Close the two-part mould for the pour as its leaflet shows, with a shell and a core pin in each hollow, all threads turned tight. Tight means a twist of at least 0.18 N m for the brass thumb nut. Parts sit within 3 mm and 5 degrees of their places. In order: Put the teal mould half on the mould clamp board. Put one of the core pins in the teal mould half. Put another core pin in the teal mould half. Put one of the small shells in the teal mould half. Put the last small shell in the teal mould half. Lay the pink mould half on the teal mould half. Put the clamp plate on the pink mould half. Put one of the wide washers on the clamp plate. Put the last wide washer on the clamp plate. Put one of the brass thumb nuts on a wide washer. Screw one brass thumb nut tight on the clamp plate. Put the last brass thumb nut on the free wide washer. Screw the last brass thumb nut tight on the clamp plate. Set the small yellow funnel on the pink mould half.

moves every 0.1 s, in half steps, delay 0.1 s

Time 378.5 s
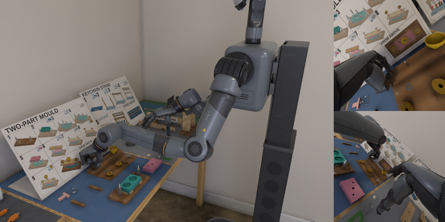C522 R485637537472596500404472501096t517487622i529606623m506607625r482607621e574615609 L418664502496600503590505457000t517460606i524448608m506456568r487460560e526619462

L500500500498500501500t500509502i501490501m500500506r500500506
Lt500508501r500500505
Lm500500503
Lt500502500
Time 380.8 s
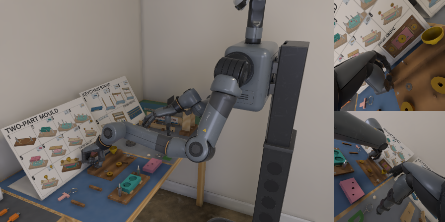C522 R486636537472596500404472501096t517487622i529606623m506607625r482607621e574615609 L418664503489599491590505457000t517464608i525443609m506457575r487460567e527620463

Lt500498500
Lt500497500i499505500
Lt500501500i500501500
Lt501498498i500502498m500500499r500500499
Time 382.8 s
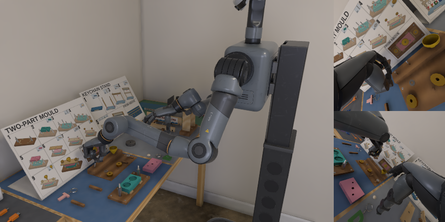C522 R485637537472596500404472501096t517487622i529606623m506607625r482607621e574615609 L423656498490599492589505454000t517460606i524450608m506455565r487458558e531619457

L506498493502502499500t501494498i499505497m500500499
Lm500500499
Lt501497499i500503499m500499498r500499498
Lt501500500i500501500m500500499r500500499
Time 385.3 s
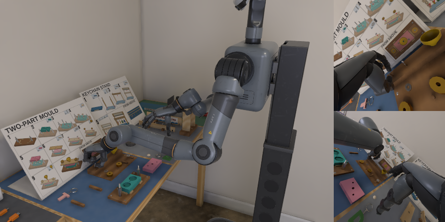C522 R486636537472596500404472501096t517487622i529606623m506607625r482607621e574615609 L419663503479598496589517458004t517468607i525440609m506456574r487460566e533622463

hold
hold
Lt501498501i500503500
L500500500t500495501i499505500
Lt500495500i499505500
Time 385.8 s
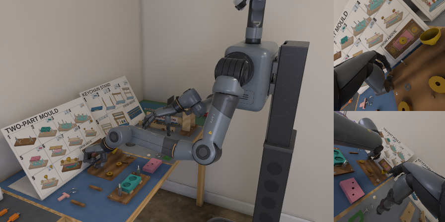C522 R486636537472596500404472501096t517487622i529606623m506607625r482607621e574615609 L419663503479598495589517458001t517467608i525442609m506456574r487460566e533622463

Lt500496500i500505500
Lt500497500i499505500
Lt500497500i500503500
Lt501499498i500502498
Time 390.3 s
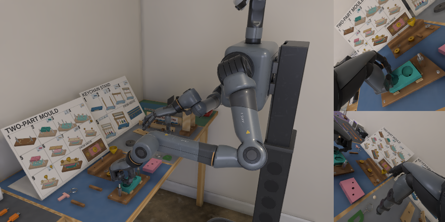C522 R486636537472596500404472501096t517487622i529606623m506607625r482607621e574615609 L455661471496600503591505459000t517463607i524447609m506455563r486457557e565613440

L500506500
L500506500
L500506500
hold
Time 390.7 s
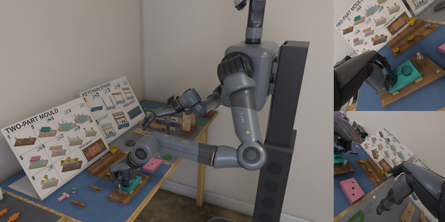C522 R486636537472596500404472501096t517487622i529606623m506607625r482607621e574615609 L455662471496600503591505459000t517463607i524447609m506455563r486457557e565613440

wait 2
Lt501496498i500504498
Lt500499500i500501500
Lt500501500i500499500
Lt500502500i500498500
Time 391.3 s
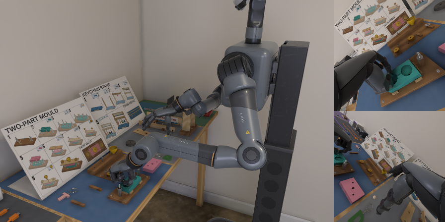C522 R486636537472596500404472501096t517487622i529606623m506607625r482607621e574615609 L455663471496600503591505459000t517463607i524447609m506455563r486457557e565613440

Lt500503500i500498500
Lt500503500i500497500
Lt501505500i501493500m500501504r500501503
Lt501503500m500501507r500502506
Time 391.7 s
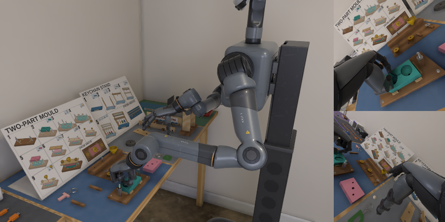C522 R486636537472596500404472501096t517487622i529606623m506607625r482607621e574615609 L455663471496600503591505459000t516466608i525444609m506455563r486457557e565613440

Lm500501509r500502507
Li500499500m500500506r500501506
Lm500500504r500501504
Lm500500503
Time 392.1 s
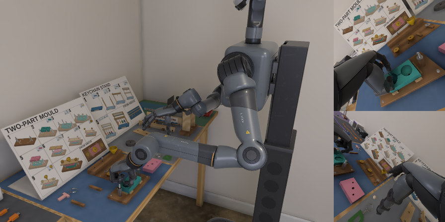C522 R486636537472596500404472501096t517487622i529606623m506607625r482607621e574615609 L455663471496600503591505459005t517469608i525439609m506457572r487459565e565613440

hold
hold
hold
hold
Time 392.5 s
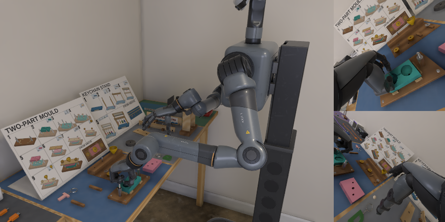C522 R486636537472596500404472501096t517487622i529606623m506607625r482607621e574615609 L455663471496600503591505459005t517469608i525439609m506457575r487460566e565613440

hold
L500486500i500501500
L498472505500502500500t500499500
L481470527500506500500
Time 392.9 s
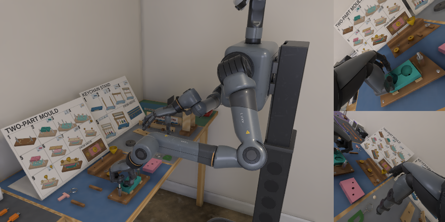C522 R486636537472596500404472501096t517487622i529606623m506607625r482607621e574615609 L455661471496600503591505459004t517469608i525439609m506457575r487460566e565613439

L460474555500510500500
L443484579500514500500
L432494594498516501500e412520533
L430498599498518501500e405518543
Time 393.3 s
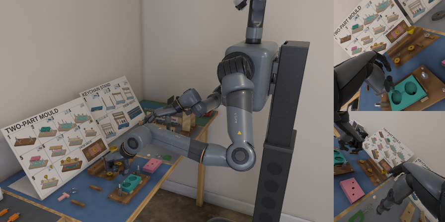C522 R486636537472596501404472501096t517487622i529606623m506607625r482607621e574615609 L445656484497600503587505451003t517468607i525440609m506457575r487460566e549616443

L430496599501518502500
L431496597501518502500
L438498592501518502500
L450502574501514502500
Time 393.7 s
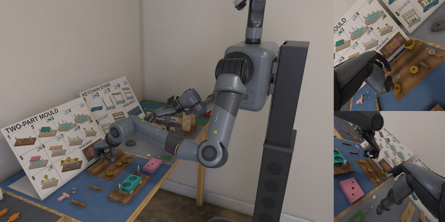C522 R486636537472596501404472501096t517487622i529606623m506607625r482607621e574615609 L430656506497600503580505440003t517468607i525440609m506457575r487460566e529617454

L465506551501510502500
L483512526
L497518508
L502512499500500500500
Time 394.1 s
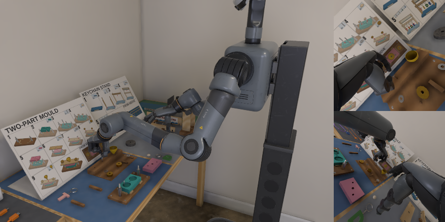C522 R485637537472596500404472501096t517487622i529606623m506607625r482607621e574615609 L423658516496600503576505435003t517468607i525440609m506457575r487460566e523616459

hold
L500500500
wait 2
L500504500
L500510500
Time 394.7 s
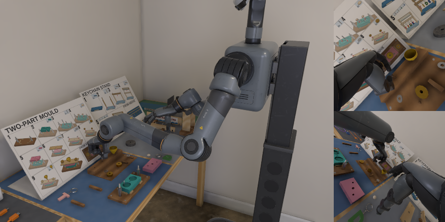C522 R486636537472596500404472501096t517487622i529606623m506607625r482607621e574615609 L424659515496600503576505435003t517468607i525440609m506457575r487460566e523616459

L500512500
L500510500
L500510500
L501512502
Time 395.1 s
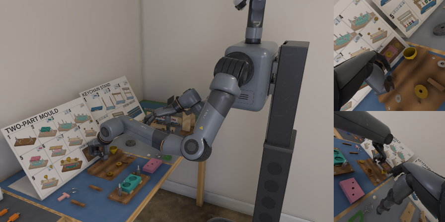C522 R486637537472596500404472501096t517487622i529606623m506607625r482607621e574615609 L424662515496600503576505435003t517468607i525440609m506457575r487460566e523616459

L501512502
L500508500
hold
hold
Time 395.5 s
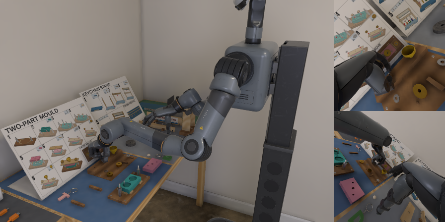C522 R486637537472596500404472501096t517487622i529606623m506607625r482607621e574615609 L424664516496600503576505435003t517468607i525440609m506457575r487460566e523617460

hold
Lt500496500i500505500
hold
Lt500496500i500505500
Lt500497500i500505500
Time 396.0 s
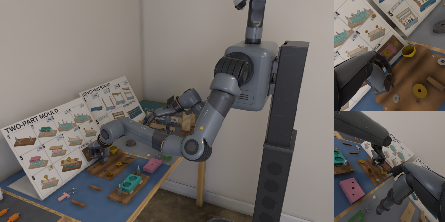C522 R486636537472596500404472501096t517487622i529606623m506607625r482607621e574615609 L424664516496600503576505435000t517464608i525444609m506457575r487460566e523617460

Lt500497500i500505500
Lt500501500i500501500
Lt501498498i500502497m500500499
Lt501495497i500505496m500500497r500500498
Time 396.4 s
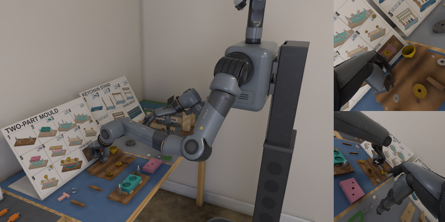C522 R486636537472596500404472501096t517487622i529606623m506607625r482607621e574615609 L424664516496600503576505435000t517464608i524447610m506457575r487460566e523617460

Lt501493496i499506495r500500497
Li500506497m500500497
Lt501493497m500500497r500500497
Lt502493497m500500497r500500497
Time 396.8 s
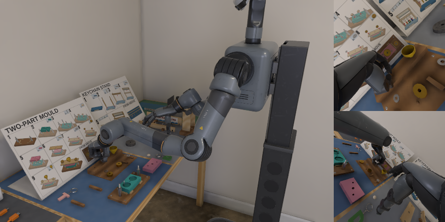C522 R486636537472596500404472501096t517487622i529606623m506607625r482607621e574615609 L424664516496600503576505435000t517463607i524448608m506457571r487460563e523617460

Lm500500497
Li499506497m500500497r500500497
hold
L500496500m500500497r500499497
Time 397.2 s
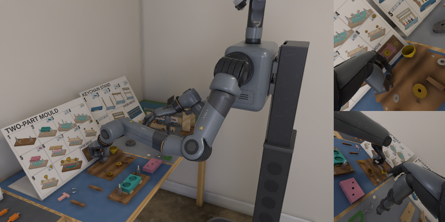C522 R486636537472596500404472501096t517487622i529606623m506607625r482607621e574615609 L424664516496600503576505435000t517463607i524448608m506457567r487460559e523617460

L500488500
L500482500
L500482500m500499498r500499499
L505478496
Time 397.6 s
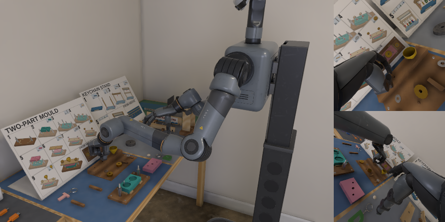C522 R486636537472596500404472501096t517487622i529606623m506607625r482607621e574615609 L424661516496600503576505435000t517463607i524448608m506456565r487459557e523616459

L514470488
L536472471500502500500
L564484444
L584494425502504499500
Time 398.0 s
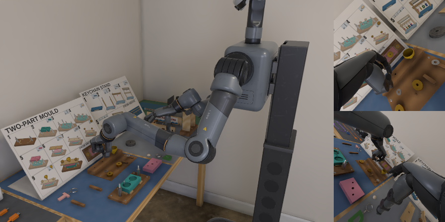C522 R485637537472596500404472501096t517487622i529606623m506607625r482607621e574615609 L431656509496600503575505434000t517463607i524448608m506456564r487458557e530616451

L593498419e594490438
L593498419499504498500e598484443
L591498420499506498500e597474446
L584498425e592468454
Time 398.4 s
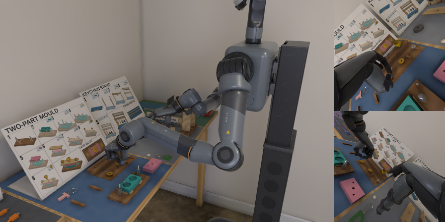C522 R486637537472596500404472501096t517487622i529606623m506607625r482607621e574615609 L452655491497600504573505432000t517463607i524448608m506456564r487458557e552612438

L571498435499504498500e578468464
L555502450
L535508469
L517512484
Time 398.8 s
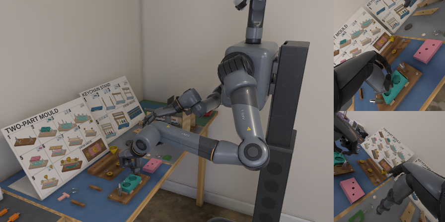C522 R486636537472596500404472501096t517487622i529606623m506607625r482607621e574615609 L464655480497600504572505430000t517463607i524448608m506456564r487458557e566607433

L505514496
L500512500
L500506500
hold
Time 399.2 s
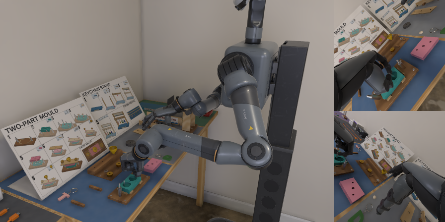C522 R486636537472596501404472501096t517487622i529606623m506607625r482607621e574615609 L465657479498600504572504430000t517463607i524448608m506456564r487458557e566607433

hold
L500502500
L498506501500502496500
L498508501
L500508500
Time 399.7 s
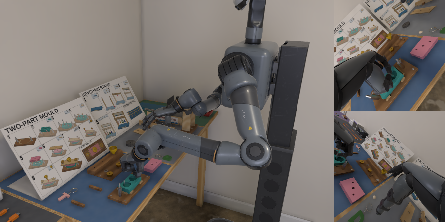C522 R486636537472596500404472501096t517487622i529606623m506607625r482607621e574615609 L465659479500600504571503430000t517463607i524448608m506456564r487458557e565607432

L500510500
L501510502
L501510502
L500506500
